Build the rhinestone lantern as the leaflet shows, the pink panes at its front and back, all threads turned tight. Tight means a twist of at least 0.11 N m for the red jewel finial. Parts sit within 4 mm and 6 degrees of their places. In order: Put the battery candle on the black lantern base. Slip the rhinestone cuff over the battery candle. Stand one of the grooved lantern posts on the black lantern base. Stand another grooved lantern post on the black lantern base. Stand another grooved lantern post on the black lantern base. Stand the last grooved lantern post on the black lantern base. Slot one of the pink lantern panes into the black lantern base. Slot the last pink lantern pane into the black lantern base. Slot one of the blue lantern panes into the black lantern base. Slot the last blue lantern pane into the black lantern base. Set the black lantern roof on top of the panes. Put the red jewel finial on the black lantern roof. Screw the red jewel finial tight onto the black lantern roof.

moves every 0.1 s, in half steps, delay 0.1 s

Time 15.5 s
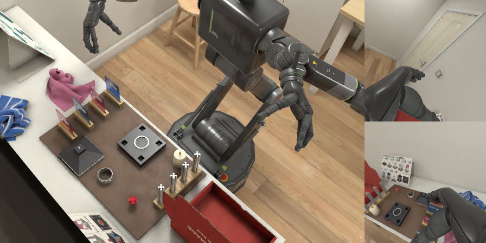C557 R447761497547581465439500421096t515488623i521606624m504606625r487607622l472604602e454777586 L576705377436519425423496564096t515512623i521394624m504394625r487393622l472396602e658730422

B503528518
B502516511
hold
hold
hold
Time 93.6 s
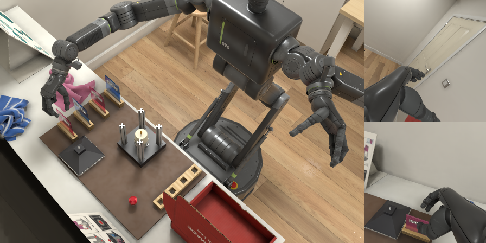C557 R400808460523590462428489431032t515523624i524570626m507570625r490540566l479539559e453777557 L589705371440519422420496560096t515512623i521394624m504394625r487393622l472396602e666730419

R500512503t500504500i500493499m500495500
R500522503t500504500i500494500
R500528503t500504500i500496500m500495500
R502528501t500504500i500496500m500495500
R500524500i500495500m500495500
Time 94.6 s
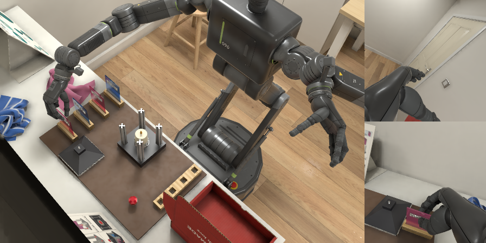C557 R400817460523590462428489431006t515535624i524555626m507555625r490540566l479539559e454780557 L589705371440519422420496560096t515512623i521394624m504394625r487393622l472396602e666730419

Rt500504500i500499500m500495500
Rt500504500m499500499
Rt500504500m499501499
Rt500503499i499496499m499496499
Rt501511496i498491497m499490497r500500498l500501498
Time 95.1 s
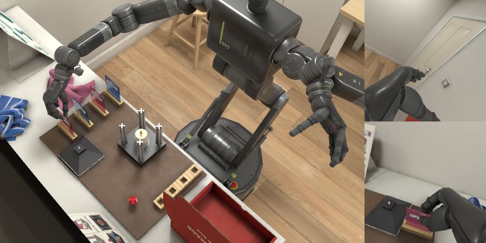C557 R400816460523590462428489431001t515539624i524554626m506555626r490540566l479539559e454780557 L589705371440519422420496560096t515512623i521394624m504394625r487393622l472396602e666730419

Rt502518492i497487495m499486494r500500497l501500497
Rt503521491i497487495m499487493l501500497
R500500503r500500497l501501498
Ri496489495r500500497l501500498
Rl500500498
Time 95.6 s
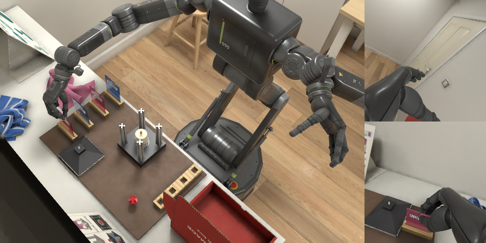C557 R400816460522590462428489431000t514539624i524552625m504552625r491540561l479540555e454780557 L589705370440519422420496560096t515512623i521394624m504394625r487393622l472396602e666730419

Rm502491495l501498501
Rl501499502
hold
Rt502520491m499490495l501499502
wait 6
R500484503
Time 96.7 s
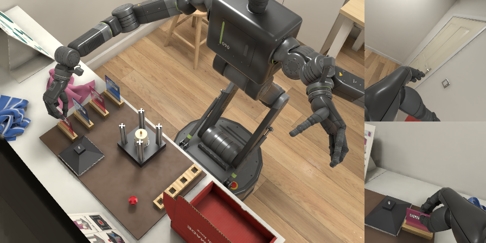C557 R400817460522590462428489431000t515540624i523552626m506553626r491540560l480537557e454780557 L589705371440519422420496560096t515512623i521394624m504394625r487393622l472396602e666730419

R500466503
R502442501
R507424500499500502500
R529422494e488470514
R552418483502500501500
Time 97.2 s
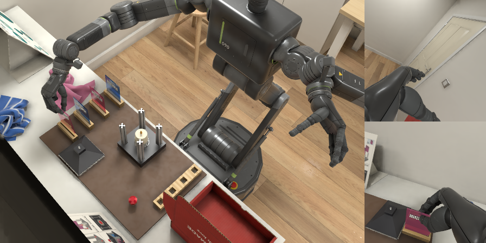C557 R402803460522590462428489432000t514540623i523552625m506553626r491540560l480537557e452775559 L589705371440519422420496560096t515512623i521394624m504394625r487393622l472396602e666730419

R572424475503500502500
R585434470503500502500
R592444470503500502500
R596450468503500502500
R595454467
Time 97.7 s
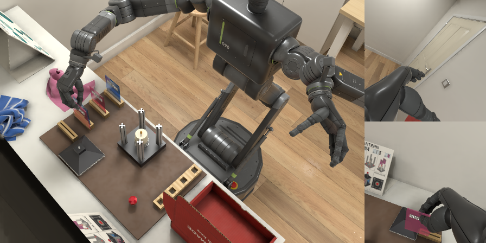C557 R424787452519591465428489432000t514540623i523552625m506553626r491540560l480537557e451771559 L589705371440519422420496560096t515512623i521394624m504394625r487393622l472396602e666730419

R598456466503498502500
R598458466
R599460464503500502500
R600464466503500502500
R599468467e501486440
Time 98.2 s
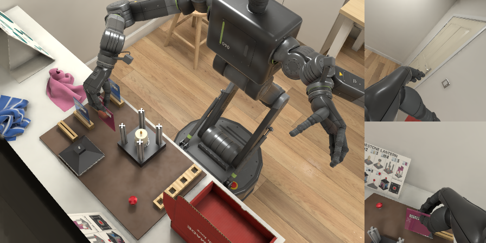C557 R450777443517593467428489431000t514540623i523552625m506553626r491540560l480537557e450770547 L589705371440519422420496560096t515512623i521394624m504394625r487393622l472396602e666730419

R594478468502500501500
R580488473500500503500
R554506482502498501500
R527518492
R507516500
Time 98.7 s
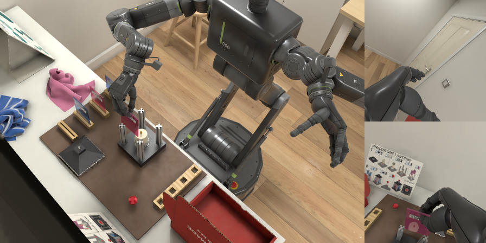C557 R467776437516593468429489431000t514540623i523552625m506553626r491540560l480537557e452770537 L589705370440519422420496560096t515512623i521394624m504394625r487393622l472396602e666730419

hold
hold
hold
hold
R498502499500504500500
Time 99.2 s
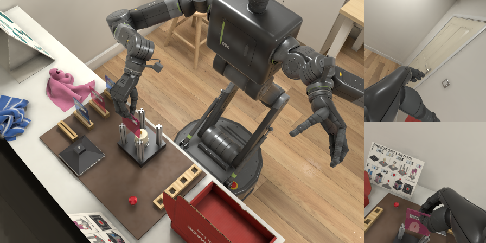C557 R467777437516593468429489431000t514540623i523552625m506553626r491540560l480537557e452770537 L589705370440519422420496560096t515512623i521394624m504394625r487393622l472396602e666730419

R495504497500506500500
R494506498498506499500
hold
R499502502499502502500
R499502502
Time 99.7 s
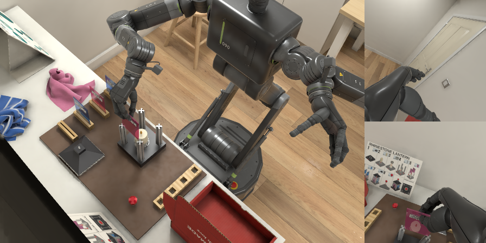C557 R467778437515593467426488434000t514540623i523552625m506553626r491540560l480537557e452771536 L589705370440519422420496560096t515512623i521394624m504394625r487393622l472396602e666730419

R499506502
R499506502
R500506500
R501504498
R501506498
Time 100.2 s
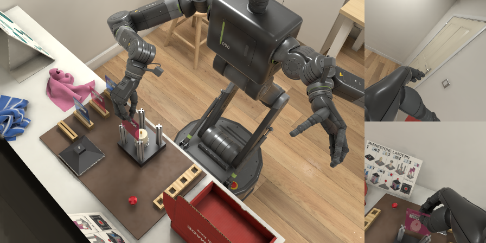C557 R467780436515593467426488434000t514540623i523552625m506553626r491540560l480537557e453772536 L589705370440519422420496560096t515512623i521394624m504394625r487393622l472396602e666730419

R500506500
R499506502
R498506503
hold
hold
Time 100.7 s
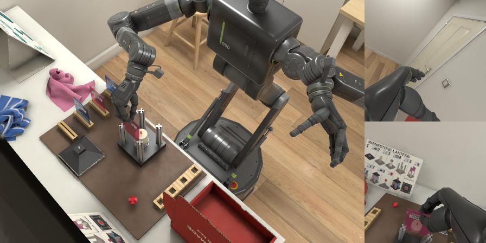C557 R467781436515593467426488434000t514540623i523552625m506553626r491540560l480537557e453773536 L589705370440519422420496560096t515512623i521394624m504394625r487393622l472396602e666730419

hold
R498506506497500498500
R495514511493500495500
R491524513492500494500
R491530513490500493500
R496540509
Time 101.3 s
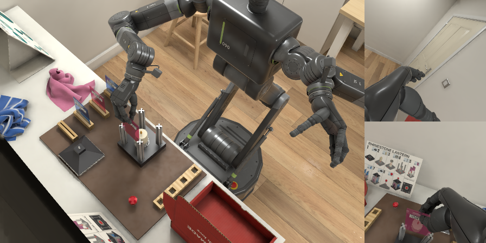C557 R466785438517591463426487434000t514540623i523552625m506553626r491540560l480537557e454777542 L589705370440519422420496560096t515512623i521394624m504394625r487393622l472396602e666730419

R497548505
R499556502
R499562502e509522519
R499560502
R499554502
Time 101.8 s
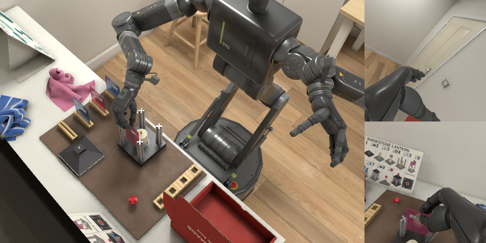C557 R466799438519590461426487434000t514540623i523552625m506553626r491540560l480537557e456783547 L589705370440519422420496560096t515512623i521394624m504394625r487393622l472396602e666730419

R499548502
R499540502
R499528502
R499518502
R499508502
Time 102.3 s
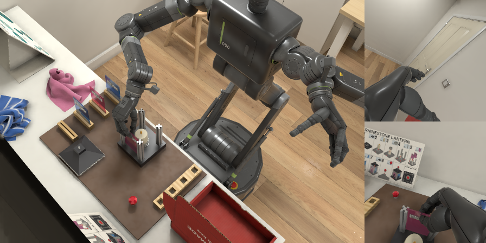C557 R466810438519590461426487434000t514540623i523552625m506553626r491540560l480537557e458788549 L589705371440519422420496560096t515512623i521394624m504394625r487393622l472396602e666730419

R499504502
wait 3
Rt501510497i499494498m500495498l500499501
Rt500501500i500499500m500499500l500500501
Rt500499500i500501500m500501500l500501500
Rt500499500i499502500m500502500l500501499
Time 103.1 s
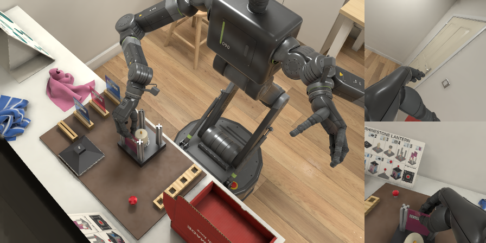C557 R466810438519590461426487434000t514538624i524553626m507554626r491540560l480537558e458788549 L589705371440519422420496560096t515512623i521394624m504394625r487393622l472396602e666730419

Rt500499499i500502499m500502499
Rt500498499i500503499m500503499l501500500
Rt500491500i500509500m500509500r500500502l500500501
Rt500488501i500512501m500512500r500500503
Rt501492501i500510500r500500504l500501501
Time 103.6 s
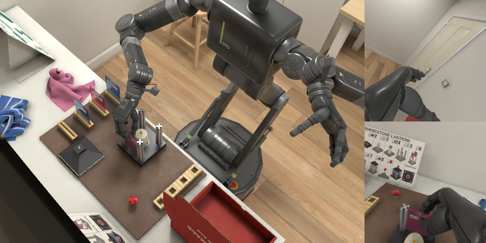C557 R466811438519590461426487434018t514530624i523562626m507563626r491540562l479538558e458788549 L589705371440519422420496560096t515512623i521394624m504394625r487393622l472396602e666730419

Rl500501501
hold
Rr499500502l500501501
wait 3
R499498502
R499488502
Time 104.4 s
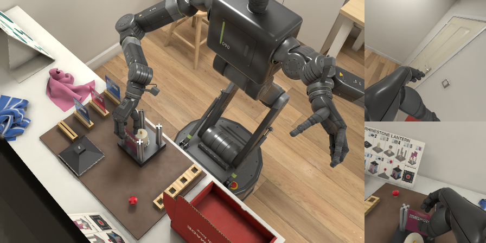C557 R466811438519590461426487434026t515527624i523568625m507568625r490540566l479539560e458788549 L589705371440519422420496560096t515512623i521394624m504394625r487393622l472396602e666730419

R499472502
R491460509
R482454522
R466458545500498497500
R450472567e483462576
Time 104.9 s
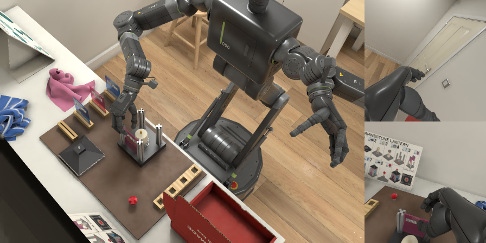C557 R463802443519590461426488434026t515527624i523568625m507568625r490540566l479539560e456783553 L589705370440519422420496560096t515512623i521394624m504394625r487393622l472396602e666730419

R437486583e488458600
R433498587498498499500
R435506589498498496500
R433510587498498496500
R433512587500498497500
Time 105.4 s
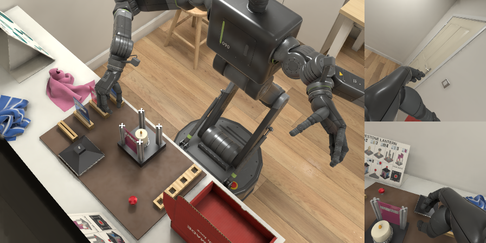C557 R446801465522589460427488433026t515527624i523568625m507568625r490540566l479539560e456773579 L589705371440519422421496561096t515512623i521394624m504394625r487393622l472396602e666730419

R433516587500498497500
R435520584
R438522581498498499500
R448520566498498499500
R461518548
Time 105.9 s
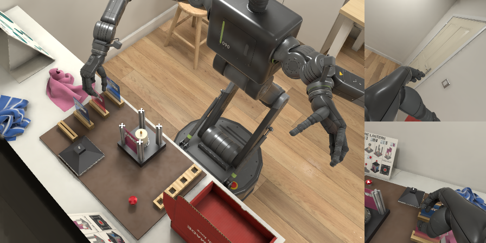C557 R430806486524588460428488432026t515527624i523568625m507568625r490540566l479539560e461761596 L589705371440519422421496561096t515512623i521394624m504394625r487393622l472396602e666730419

R479514527
R490508510
hold
hold
hold
hold
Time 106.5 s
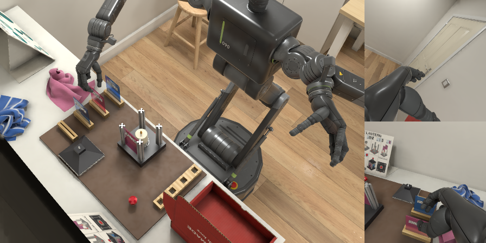C557 R427808489524588460428489432026t515527624i523568625m507568625r490540566l479539560e461759598 L589705371440519422420496560096t515512623i521394624m504394625r487393622l472396602e666730419

R501500498
R502500497
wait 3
R500506500t500505500i501496500m500495500
R500514503
R500524503t500505500i500496500m500494500
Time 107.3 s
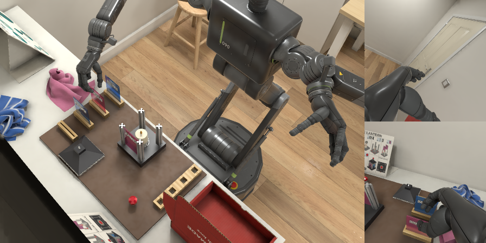C557 R428809489524588460428489432021t515529624i524566625m507565626r490540566l479539560e461760598 L589705371440519422420496560096t515512623i521394624m504394625r487393622l472396602e666730419

R500528500t500504500i500496500m500494500
R501530498t500504500i500496500m500494500
R498526499t500504500i500496500m500494500
R498518499t500504500i500496500m500494500
R498510499t500504500i500496500m500494499
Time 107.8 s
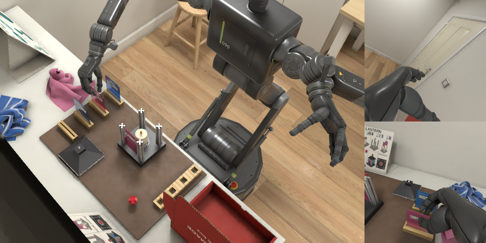C557 R428816489524588460428489432007t515536624i524559625m507556626r490540566l479539560e461762597 L589705371440519422420496560096t515512623i521394624m504394625r487393622l472396602e666730419

R500504500t500504500i500495500
Rt500504500i500495500m500499499
Rt500499500i500495500
Rt500504498i499499499m499496498
Rt501513495i498496497m499492496r500500498l500500498
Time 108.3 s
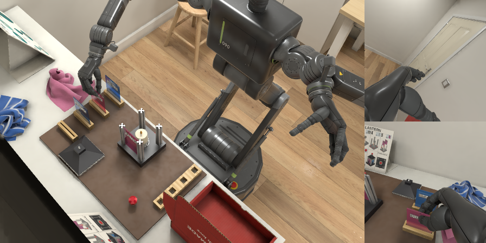C557 R428816489524588460428489432001t515538625i524554626m507554626r490540566l479539560e462762597 L589705371440519422420496560096t515512623i521394624m504394625r487393622l472396602e666730419

Rt502521492i498492496m499488495r500500497
Rt502522491i498490496m499488494l501500497
Rm498488494r500500497
Rr500500497l501501497
Rm498487493
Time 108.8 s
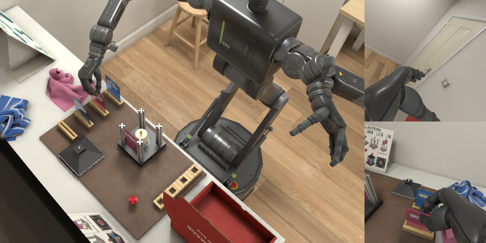C557 R428817489524588460428489432000t515541624i524553625m507553625r490540562l479539556e462762597 L589705371440519422420496560096t515512623i521394624m504394625r487393622l472396602e666730419

Rr500500497l500500498
Rl501499502
Rm496490495
hold
Ri498491496l502499502
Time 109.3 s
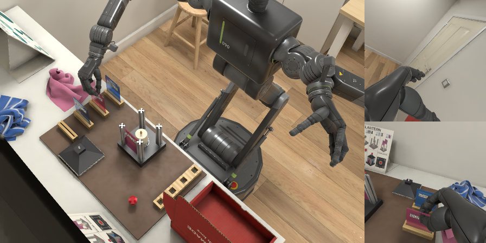C557 R428817489524588460428489432000t516540624i524553625m508553625r490540559l479539556e462762597 L589705371440519422420496560096t515512623i521394624m504394625r487393622l472396602e666730419

Rm499490495
Rt503521491l501499501
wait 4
R500484500
R500466500
R500442497
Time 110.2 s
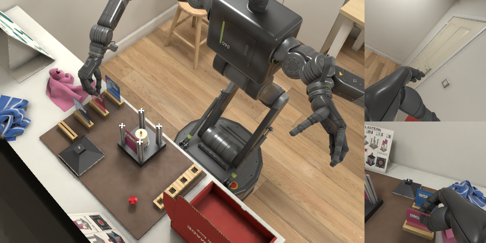C557 R428816489524589461428489432000t515541624i524553625m507554626r490540559l480538557e462761597 L589705371440519422420496560096t515512623i521394624m504394625r487393622l472396602e666730419

R504430498
R517418490
R527406482502500501500
R542408471503500502500
R557412462503500502500
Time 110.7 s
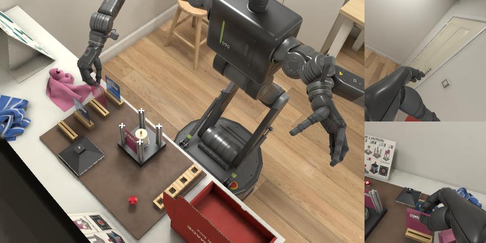C557 R432795487523589460427489432000t515541624i524553625m507553626r490540559l480538557e461757598 L589705371440519422420496560096t515512623i521394624m504394625r487393622l472396602e666730419

R570424454504500501500e478510462
R576434451503500502500e474516447
R581448447503500502500e471520438
R585458445503500502500
R586466444503500502500
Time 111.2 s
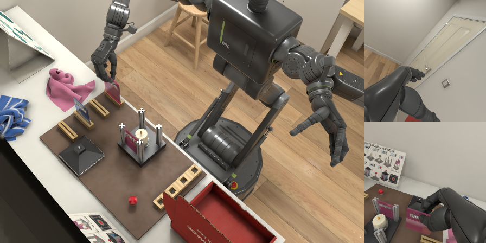C557 R451778475521590463427489432000t515541624i524553625m507553626r490540559l480538557e454761583 L589705371440519422420496560096t515512623i521394624m504394625r487393622l472396602e666730419

R590472441503498502500
R590478441503498502500
R592484443503500502500
R587494446
R575504453502500501500
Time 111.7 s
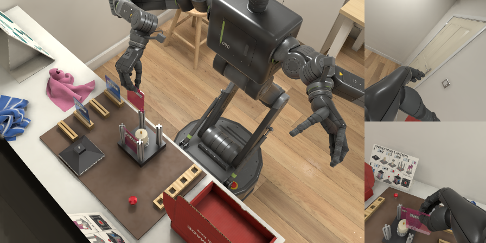C557 R475772460519592465428489432000t515541624i524553625m507553626r490540559l480538557e449766554 L589705371440519422420496560096t515512623i521394624m504394625r487393622l472396602e666730419

R549518469
R523526485e505510476
R506520499
hold
hold
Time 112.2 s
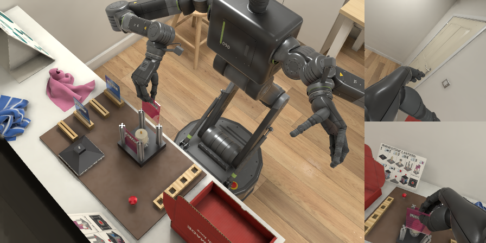C557 R484777455518592466428489432000t515541624i524553625m507553626r490540559l480538557e450768547 L589705371440519422420496560096t515512623i521394624m504394625r487393622l472396602e666730419

hold
hold
hold
hold
R496500502
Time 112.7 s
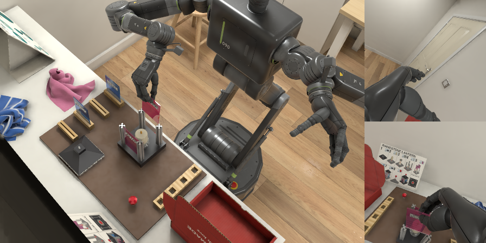C557 R484777455519592466428489432000t515541624i524553625m507553626r490540559l480538557e450768547 L589705371440519422420496560096t515512623i521394624m504394625r487393622l472396602e666730419

hold
R496498502
R498498503
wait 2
R499504502502502501500
R500508500
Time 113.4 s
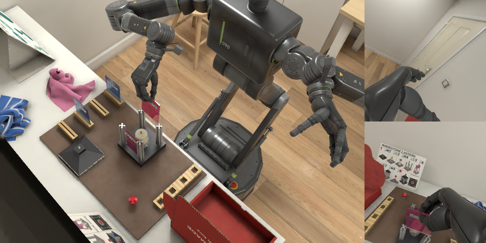C557 R484777455518592466428489432000t515541624i524553625m507553626r490540559l480538557e450768547 L589705371440519422420496560096t515512623i521394624m504394625r487393622l472396602e666730419

R500508500
R499506502
R499504502
R499506502
R501506498
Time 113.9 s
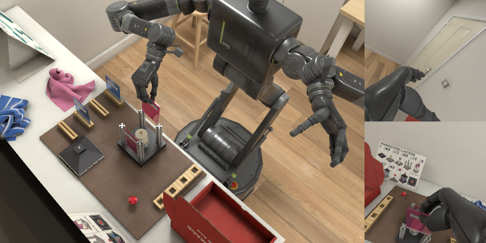C557 R484779455518593466427489432000t515541624i524553625m507553626r490540559l480538557e450769547 L589705371440519422420496560096t515512623i521394624m504394625r487393622l472396602e666730419

R501504498
R501504498
R500508500
R499508502
R498506503
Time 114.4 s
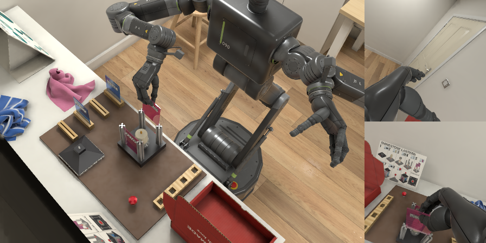C557 R485781454518593466427489432000t515541624i524553625m507553626r490540559l480538557e451771547 L589705371440519422420496560096t515512623i521394624m504394625r487393622l472396602e666730419

hold
R499502502
hold
hold
hold
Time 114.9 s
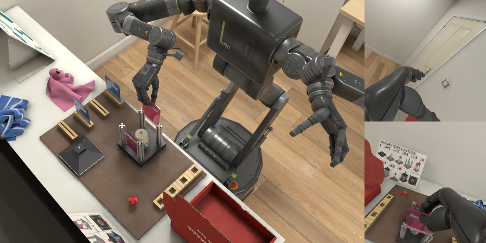C557 R485782455518593466427489432000t515541624i524553625m507553626r490540559l480538557e451771547 L589705371440519422420496560096t515512623i521394624m504394625r487393622l472396602e666730419

R495504504497500498500
R491512506495500494500
R489522509494500491500
R489530509494500491500
R491540506
R496548502497500498500
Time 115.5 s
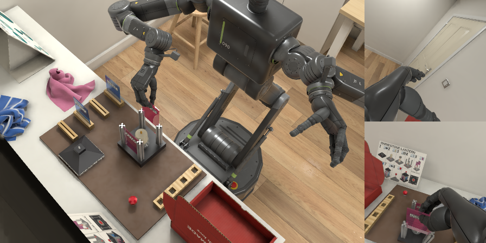C557 R483787456523590463427491433000t515541624i524553625m507553626r490540559l480538557e452775555 L589705371440519422420496561096t515512623i521394624m504394625r487393622l472396602e666730419

R497556500
R499560502
R499560502e512522518
R499556502e510518514
R497548500e509516511
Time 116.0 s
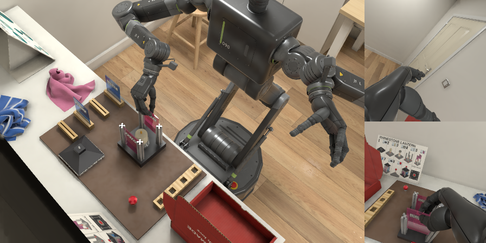C557 R483802456523590462427490432000t515541624i524553625m507553626r490540559l480538557e455782560 L589705371440519422420496560096t515512623i521394624m504394625r487393622l472396602e666730419

R497540500
R497528500
R499518502
R499510502
hold
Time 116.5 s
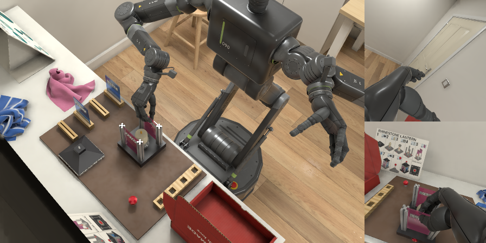C557 R483810456523589462427490433000t515541624i524553625m507553626r490540559l480538557e457784562 L589705371440519422420496560096t515512623i521394624m504394625r487393622l472396602e666730419

hold
hold
Rt501511496i499495498m499495497l500499501
Rt500499500i500499500m500499500l500500501
Ri500501500m500501500l500501500
Rt500499500i500502500m500502500l500501499
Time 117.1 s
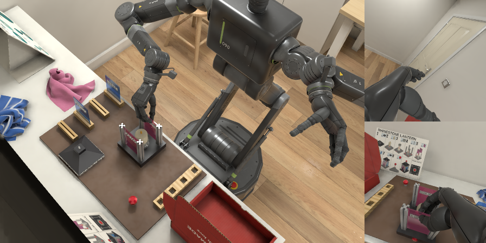C557 R483810456523589462427490433000t515539624i525554625m507554626r490540559l479537558e457784562 L589705371440519422420496560096t515512623i521394624m504394625r487393622l472396602e666730419

Rt500499500i500503500m500502500
Rt500498500i500503500m500503500
Rt500492500i500508500m500509499r500500502l501500501
Rt500489500i500510500m499511499r500499503
Ri499508500r500500505
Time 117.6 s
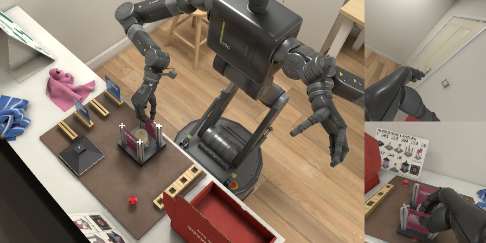C557 R483810456523589462427490433013t515534624i525561625m507561625r490540560l479538558e457784562 L589705371440519422420496560096t515512623i521394624m504394625r487393622l472396602e666730419

Rr500500504l500501501
Rr500501503
Rr500500502
Rr500500502l500500501
hold
hold
